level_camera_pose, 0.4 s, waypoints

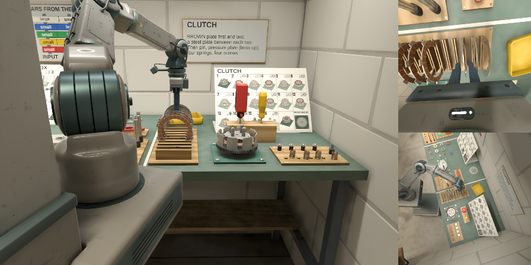R -86 247 1083, -1 100 -1, -2 0 100, 18. Base. Camera 1155, 0 31 95, 100 -1 0
R478562521499600499498500600018 B500500500

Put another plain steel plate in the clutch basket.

R478562521499600500498500600000
